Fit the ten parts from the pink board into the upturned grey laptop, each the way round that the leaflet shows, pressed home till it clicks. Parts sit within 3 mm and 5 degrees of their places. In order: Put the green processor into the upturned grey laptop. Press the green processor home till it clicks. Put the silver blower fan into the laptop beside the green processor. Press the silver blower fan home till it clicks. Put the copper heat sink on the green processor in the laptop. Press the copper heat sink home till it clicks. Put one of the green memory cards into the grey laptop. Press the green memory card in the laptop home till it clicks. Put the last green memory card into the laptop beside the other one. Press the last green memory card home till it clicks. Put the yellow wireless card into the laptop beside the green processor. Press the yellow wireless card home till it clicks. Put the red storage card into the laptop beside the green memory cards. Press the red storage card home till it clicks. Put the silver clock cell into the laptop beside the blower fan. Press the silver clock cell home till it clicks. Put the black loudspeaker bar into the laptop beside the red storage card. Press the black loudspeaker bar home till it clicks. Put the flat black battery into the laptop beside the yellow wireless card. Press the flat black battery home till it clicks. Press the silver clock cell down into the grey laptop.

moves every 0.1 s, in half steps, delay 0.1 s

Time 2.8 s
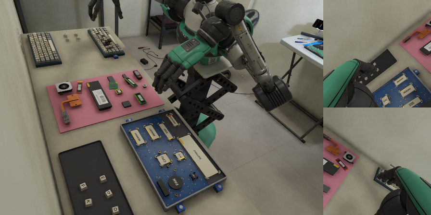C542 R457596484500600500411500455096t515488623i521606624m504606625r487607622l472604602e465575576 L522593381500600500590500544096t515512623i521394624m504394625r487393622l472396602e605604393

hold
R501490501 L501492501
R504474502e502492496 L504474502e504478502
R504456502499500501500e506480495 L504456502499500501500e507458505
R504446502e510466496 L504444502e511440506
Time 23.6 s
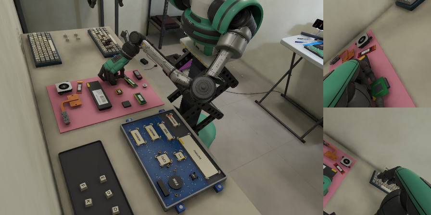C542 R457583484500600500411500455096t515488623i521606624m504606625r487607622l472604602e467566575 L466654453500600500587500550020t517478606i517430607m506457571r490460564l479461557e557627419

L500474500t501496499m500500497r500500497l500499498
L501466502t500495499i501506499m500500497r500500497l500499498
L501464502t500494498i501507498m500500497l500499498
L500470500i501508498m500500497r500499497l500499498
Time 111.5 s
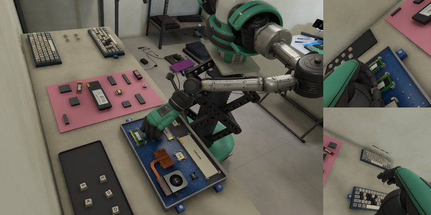C542 R479583507499600500401499483096t515488623i521606624m504606625r487607622l472604602e515566591 L514651380498600499587502550000t517463604i519442605m506456574r490460566l479461559e615575378

L501496498t500503502
L500496500r500500501
L502498501t500502501i499497502l500500501
Li499497501
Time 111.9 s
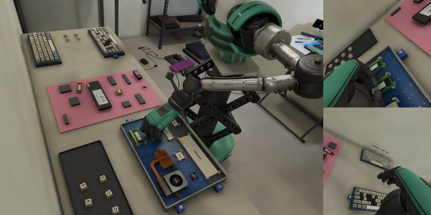C542 R478583507500600500401500483096t515488623i521606624m504606625r487607622l472604602e515566591 L514650380499600500587501550003t517466606i518441607m506456574r490460566l479461559e615575378

L500496500
L498482499i500498501
L498458499i500499500
L500428500i500501500
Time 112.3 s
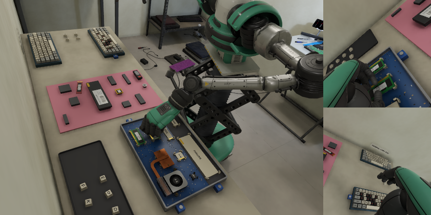C542 R478583506500600500401500483096t515488623i521606624m504606625r487607622l472604602e515566591 L514648380499600500587501550005t517467607i518438608m506456574r490460566l479461560e615574378

L497406505500504500500t500503500i500498500e520498505
L484406523500518500500t500508500i499492500
L471422539501534498500t499511500i498489499
L462456554501546498500i499492499
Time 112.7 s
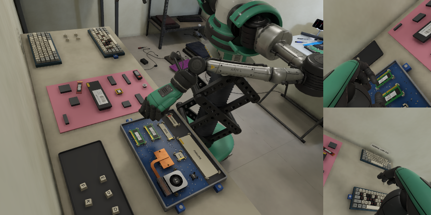C542 R479583507499600500401499483096t515488623i521606624m504606625r487607622l472604602e515566591 L511629384499600500592501539016t517474607i517431608m506456574r490460566l479461560e617574379

L454484563500554500500
L452500567500556500500i500499500
L452500567500556500500
L452500567500556500500
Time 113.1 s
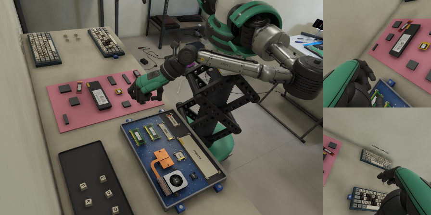C542 R478583507499600500401499483096t515488623i521606624m504606625r487607622l472604602e515566591 L501627398500600500600500501022t516478607i517428607m506456574r490460566l479461560e607576377

L453500568500558500500
L453500568500558500500
L453500565502556501500
L453500565502556501500
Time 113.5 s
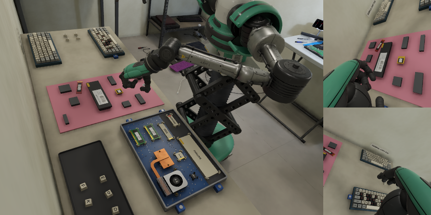C542 R478583507499600500401499483096t515488623i521606624m504606625r487607622l472604602e515566591 L491627411500600500592500461022t516478607i517428607m506456574r490460566l479461560e593581376

L455502566500556500500
L453500568499556502500
L452502567500556500500e412514525
L456516560500552500500
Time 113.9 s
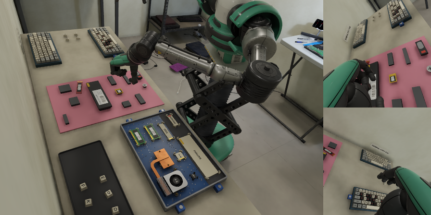C542 R478583507499600500401499483096t515488623i521606624m504606625r487607622l472604602e515566591 L481627425500600500569500428022t516478607i517428607m506456574r490460566l479461560e575585380

L463534552500544500500
L478558536500530500500
L488568519501516503500
L497564505
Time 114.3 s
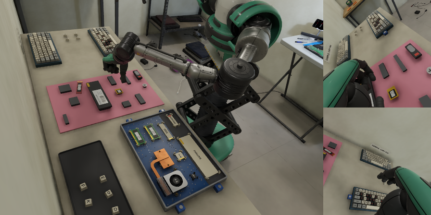C542 R478583507500600500401500483096t515488623i521606624m504606625r487607622l472604602e515566591 L476635433501600500551499414022t516478607i517428607m506456574r490460566l479461560e565588385

L500548500
L501526498500500500500
L500510500
hold
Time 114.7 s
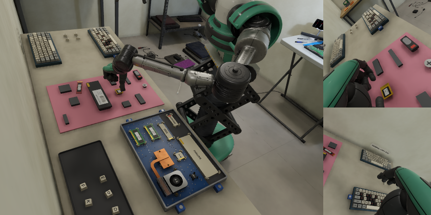C542 R478583507500600500401500483096t515488623i521606624m504606625r487607622l472604602e515566591 L475644433500600500550500413022t516478607i517428607m506456574r490460566l479461560e564592386

hold
L502514501
L500530500498500499500
L500538500
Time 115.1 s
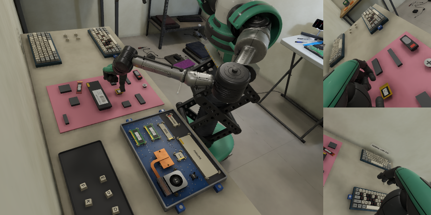C542 R478583507500600500401499483096t515488623i521606624m504606625r487607622l472604602e515566591 L476647433500600500550500413022t516478607i517428607m506456574r490460566l479461560e564593386

L500534500
L500528500
L500522500
L500512500
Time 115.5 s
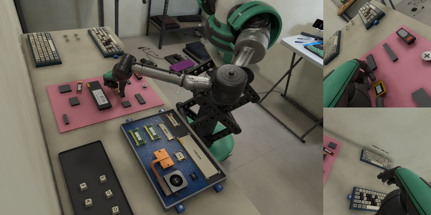C542 R478583507500600500401500483096t515488623i521606624m504606625r487607622l472604602e515566591 L475653433500600499550499413022t516478607i517428607m506456574r490460566l479461560e563595387

hold
hold
Lt500497500i500503500
Lt501495500i501505500
hold
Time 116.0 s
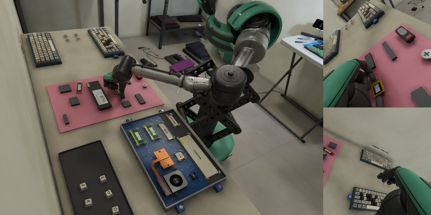C542 R478583507500600500401500483096t515488623i521606624m504606625r487607622l472604602e515566591 L475654433500600499550499413021t516478607i517428607m506456574r490460566l479461560e563596387

Li500504500
hold
Lt500501499m500500499r500500499l500500499
Lt500499499i501503499m500500497r500500497l500500498
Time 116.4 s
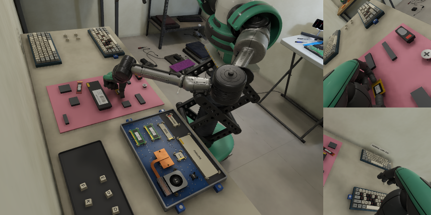C542 R478583507500600500401500483096t515488623i521606624m504606625r487607622l472604602e515566591 L475654433500600499550499413015t517474607i517433608m506456574r490460566l479461560e563596387

Ll500500497
L500498500t500496499i501504499m500500497r500500497
L500494500m500500497r500500497l501500497e499490497
L500486500i500504499m500500497
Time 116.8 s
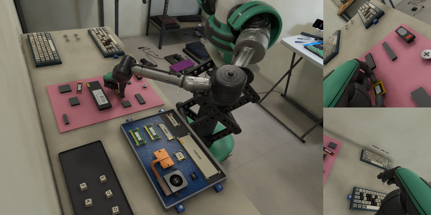C542 R478583507500600500401500483096t515488623i521606624m504606625r487607622l472604602e515566591 L475653433500600499550499413014t517474606i518434608m506456571r490460563l479461557e563595387

L500474500m500500497r500499498l500499498
L502464501t500496499i500505498
L500462500
L500470500t500495498i501506498m500500498r499499498l500499498
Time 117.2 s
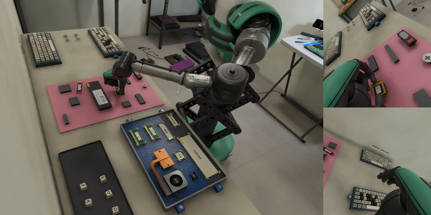C542 R478583507500600500401500483096t515488623i521606624m504606625r487607622l472604602e515566591 L475649433500600499550499413014t517474607i517434608m506456567r491459561l479460555e564593386

L500482500t500494497i501507497
Lt500493497m500500497r500499497l500499498
hold
hold
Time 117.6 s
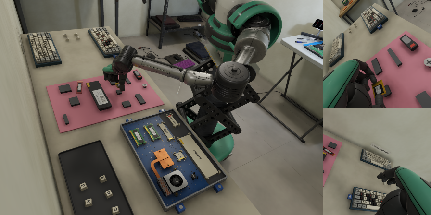C542 R478583507500600500401500483096t515488623i521606624m504606625r487607622l472604602e515566591 L475645433500600499550499413014t517474607i517434608m506456565r490458558l478459552e564592386

L500480500t501493497m500499499r500499498l500499499
L501456498500498500500
L506426494500492500500
L513414487500484500500
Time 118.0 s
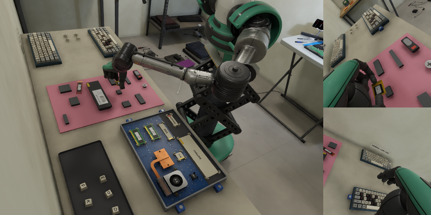C542 R478583507500600500401500483096t515488623i521606624m504606625r487607622l472604602e515566591 L475639433500600499551499414014t517474607i517434608m506455563r490457556l478458551e565590385

L522428471501466498500
L535460456499448497500
L542484448502438497500
L544494447501436498500
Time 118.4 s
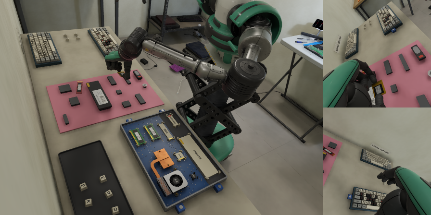C542 R478583507500600500401500483096t515488623i521606624m504606625r487607622l472604602e515566591 L480627427501600499569499427014t517474607i517434608m506455563r490457556l478458551e572586381

L544498447502436497500
L543500446502436497500
L543500446503436499500
L543500446503436499500
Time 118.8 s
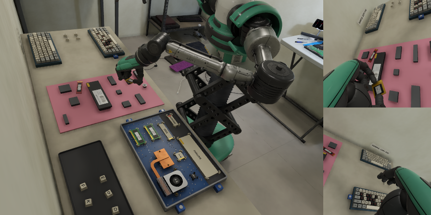C542 R478583507500600500401500483096t515488623i521606624m504606625r487607622l472604602e515566591 L489627416502600502594498465014t517474607i517434608m506455563r490457556l478458551e588582377

L544498447503436499500
L544498447501436498500
L543498446501434498500
L543498446503434499500
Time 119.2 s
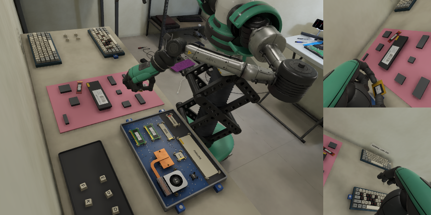C542 R478583507500600500401500483096t515488623i521606624m504606625r487607622l472604602e515566591 L498627405501600504599498511014t517474607i517434608m506455563r490457556l478458551e601578376

L543500446503436499500
L544500447503436499500
L544500447503436499500
L544500447502436501500e522502502
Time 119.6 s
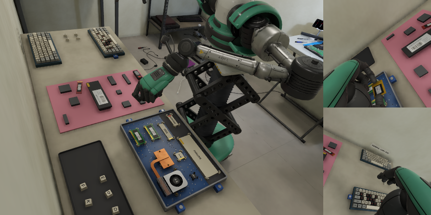C542 R478583507500600500401500483096t515488623i521606624m504606625r487607622l472604602e515566591 L507627394499600506584498554014t517474607i517434608m506455563r490457556l478458551e609575377

L543500446502436501500
L542498448502436501500
L544500447502434501500
L544500447502434501500
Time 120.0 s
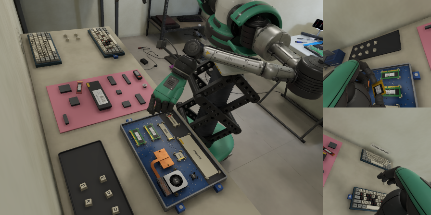C542 R478583507500600500401500483096t515488623i521606624m504606625r487607622l472604602e515566591 L516627383494600507551497586014t517474607i517434608m506455563r490457556l478458551e614575378

L544500447502436501500
L543500449502436501500
L543500449499436502500
L543500449499436502500
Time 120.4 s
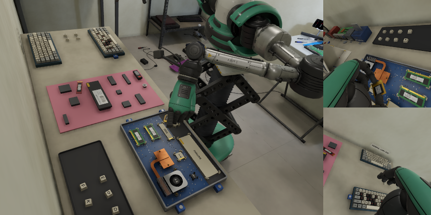C542 R478583507500600500401500483096t515488623i521606624m504606625r487607622l472604602e515566591 L525627372490599504507496600014t517474607i517434608m506455563r490457556l478458551e615575378

L543502449499436502500
L542506451500438500500
L535528458500448500500
L527552467500460500500
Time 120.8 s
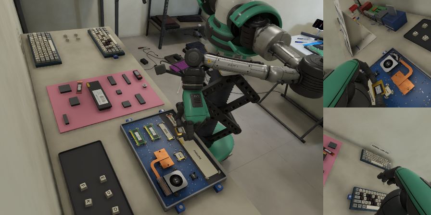C542 R478583507500600500401500483096t515488623i521606624m504606625r487607622l472604602e515566591 L534627362488599499462496592014t517474607i517434608m506455563r490457556l478458551e615575378

L516570482500476500500
L507574493500490500500
L501564498
L500548500
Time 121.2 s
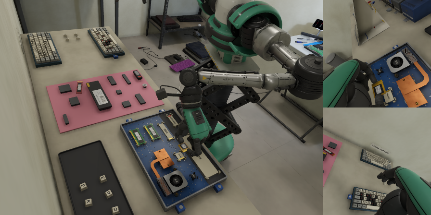C542 R478583507500600500401500483096t515488623i521606624m504606625r487607622l472604602e515566591 L538640357488599497444496583014t517474607i517434608m506455563r490457556l478458551e612576377

L499526502
L501510503
L500500500
hold
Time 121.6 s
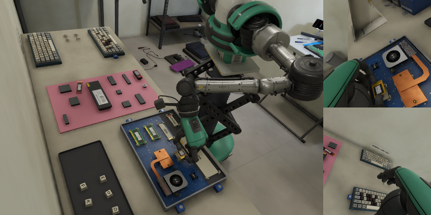C542 R478583507500600500401500483096t515488623i521606624m504606625r487607622l472604602e515566591 L538647357488599497444496583014t517474607i517434608m506455563r490457556l478458551e611576377

L500500500
L499506506499500502500
L498512511
L496514510499502502500
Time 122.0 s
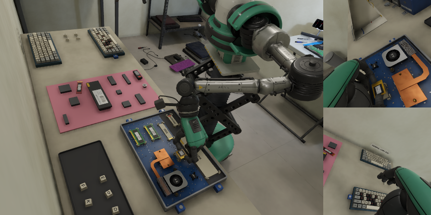C542 R478583507500600500401500483096t515488623i521606624m504606625r487607622l472604602e515566591 L537648358488599496445496583014t517474607i517434608m506455563r490457556l478458551e610577377

L500514504
L502514501
L500512500
hold
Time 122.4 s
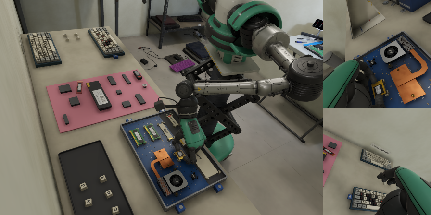C542 R478583507500600500401500483096t515488623i521606624m504606625r487607622l472604602e515566591 L537651358487599496445496584014t517474607i517434607m506455563r490457556l478458551e610577377

L500504500
hold
hold
Lt500496498i501504499
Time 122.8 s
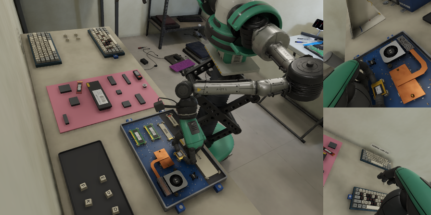C542 R478583507500600500401499483096t515488623i521606624m504606625r487607622l472604602e515566591 L537651358487599496445497584015t517474607i518434607m506455563r490457556l478458551e610577377

Lt500499500i500500501
Lt500501500i500499500
Lt500502499i500498500
hold
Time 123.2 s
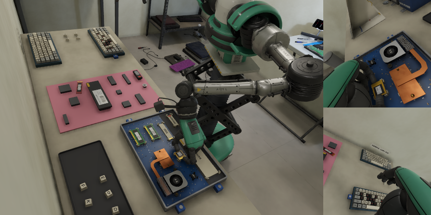C542 R478583507500600500401500483096t515488623i521606624m504606625r487607622l472604602e515566591 L537651358487599496445497584015t517475607i518434606m506455563r490457556l478458551e610577377

Lt500502500
L500498500i499497501
L500494500i499497502
L500490500
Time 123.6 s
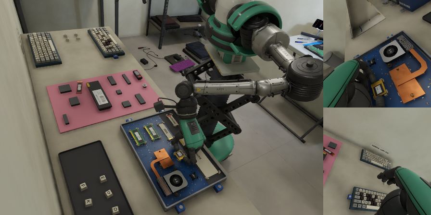C542 R478583507500600500401500483096t515488623i521606624m504606625r487607622l472604602e515566591 L537651358487599496445496584018t517477607i517432606m506455563r490457556l478458551e610577377

L500490500m500500502r500501501l500501501
L499492502500502496500t500494499i500504500m500501511r500503510l501503509
L498494503504504490500
L495498504505506484500i501505500
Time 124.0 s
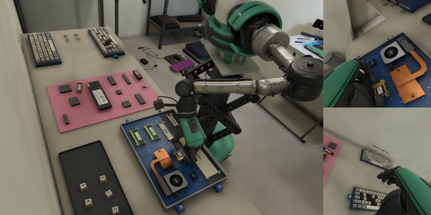C542 R478583507499600500401499483096t515488623i521606624m504606625r487607622l472604602e515566591 L537649359489599496446497584015t517474607i517433607m506456570r490460562l479460556e610577377

L495500504506508483500i501505500
L496500502505506484500t500499500i501505500
Lt500498500
Lt500497500
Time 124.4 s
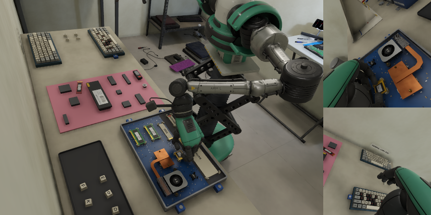C542 R478583507500600500401500483096t515488623i521606624m504606625r487607622l472604602e515566591 L537649359500600501450499586008t518470606i518439608m506456574r490460566l479461560e605579376

Lt500496500
Lt500496500i500502500
Lt500496500
Lt500500499i500502499l500500499
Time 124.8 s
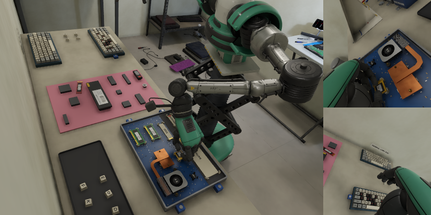C542 R478583507500600500401500483096t515488623i521606624m504606625r487607622l472604602e515566591 L537649359500600501449499586003t518466606i519441608m506456574r490460566l479461560e605579376

Lt500501500i500501500
Lt500501500i500501500
Lt500498499i500503499m500500499r500500499l500500499
Lt500499500i500501500m500500501r500500501l500500501
Lt500497499i500502499m500500499r500500499l501500500
L502502501t500499501i500499501m500500501r500500501l500500501
L502504501
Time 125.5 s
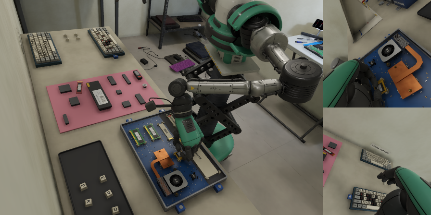C542 R478583507500600500401500483096t515488623i521606624m504606625r487607622l472604602e515566591 L537649359500600501449499586000t518464606i519443607m506456574r490460565l479461559e605579376

L500508500
L500508500
L500506500
L500506500
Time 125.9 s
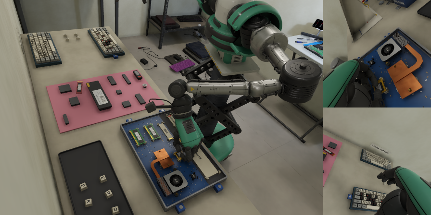C542 R478583507499600500401499483096t515488623i521606624m504606625r487607622l472604602e515566591 L537650359500600500449500586000t518464606i519442607m506456575r490460566l478461560e605579376

Li499499501
hold
Lt500501500
L500508500
L500514500
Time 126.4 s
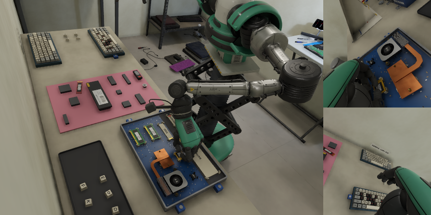C542 R478583507500600500401500483096t515488623i521606624m504606625r487607622l472604602e515566591 L537651359500600500449500586000t517464606i518442607m506456575r490460566l478461560e605579376

L499518502i499498502
L499524502
L499526502t501499500i500500501m500500499r500500499
L500526500t500497500i500502501m500500497r500500498l501500498
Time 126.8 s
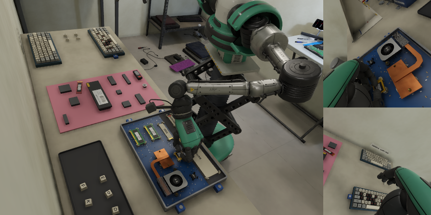C542 R479583507499600500401499483096t515488623i521606624m504606625r487607622l472604602e515566591 L537651359499600500449500586000t517464605i519442606m506456575r490460566l478461560e605579376

L500518500m500500498
L500502500t501500501i500500502l500500499
L499494502t500503502i499498503m500500502r500500501l500500501
L499494502t500504502i499497502
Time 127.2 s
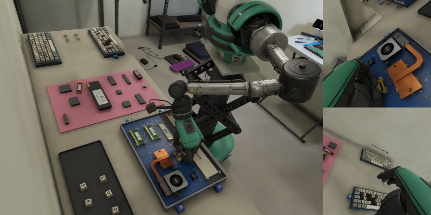C542 R478583507500600500401500483096t515488623i521606624m504606625r487607622l472604602e515566591 L537651359500600500449500586000t517463604i519442606m506456572r490460564l479461558e605579376

Li499497502
Li500497501
Li500499500
L500490500
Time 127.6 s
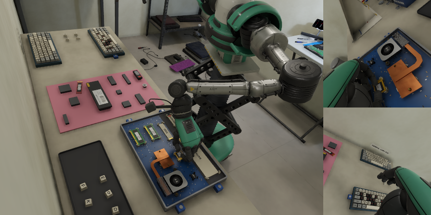C542 R478583507500600500401499483096t515488623i521606624m504606625r487607622l472604602e515566591 L537650360500600501449500586004t518467606i518439608m507456574r490460566l479461559e605579376

L500474500
L500450500
L500430500
L500428500
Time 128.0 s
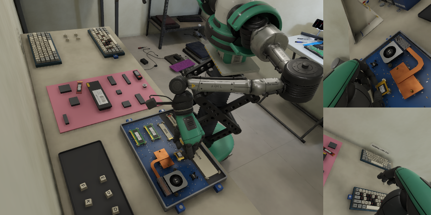C542 R478583506500600500401500483096t515488623i521606624m504606625r487607622l472604602e515566591 L537645360500600501450499586004t517467606i518439608m507456574r490460566l479461559e606578376

L500442500
L501466498
L501484498
L500496500
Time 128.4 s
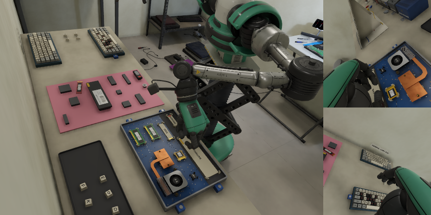C542 R478583507500600500401500483096t515488623i521606624m504606625r487607622l472604602e515566591 L537633360500600501450499586004t517467606i518439608m507456574r490460566l479461559e608576377

hold
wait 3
L500502500
hold
hold
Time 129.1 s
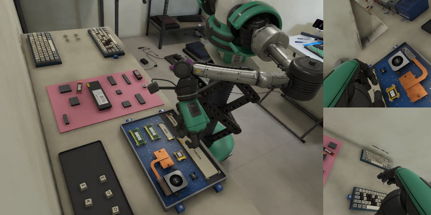C542 R478583507500600500401500483096t515488623i521606624m504606625r487607622l472604602e515566591 L537633360500600501450499586004t517467606i518439608m507456574r490460566l479461559e608576377

hold
Lt500501501i499499502
Lt501507508i498490511
Lt500524517i497474517
Lt499536516i497465513
Lt499532508i500471504
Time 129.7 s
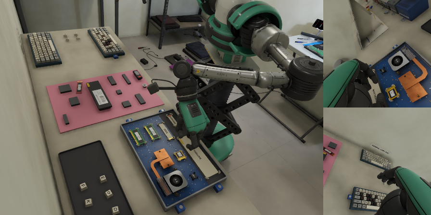C542 R478583507500600500401500483096t515488623i521606624m504606625r487607622l472604602e515566591 L537633360500600501450499586021t518476616i516426621m506456574r490460566l479461559e608576377

Lt498520499i501483498
Lt498510497
hold
hold
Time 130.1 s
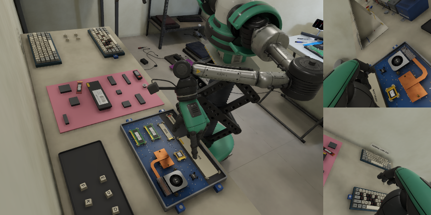C542 R478583507500600500401500483096t515488623i521606624m504606625r487607622l472604602e515566591 L537633360500600501450499586070t516511623i515395624m506456574r490460566l479461559e608576377

L498480503500502500500t500492502i500502501
L490464508500506500500t500489502i500504502
L466464524500520500500t500490501i500504501
L441480539500532500500i500505501
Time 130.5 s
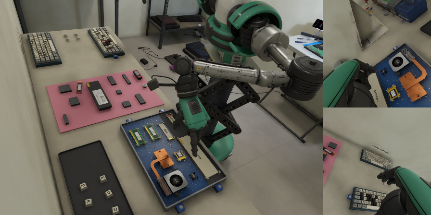C542 R478583506500600500401500483096t515488623i521606624m504606625r487607622l472604602e515566591 L536630360500600501451499587064t515505624i515396624m506456574r490460566l479461559e608576377

L423490549500540500500t500496500i500503500
L415498553500544500500t500494500
L414500555500546500500t500493500e442514499
L416500556499548502500e441510504
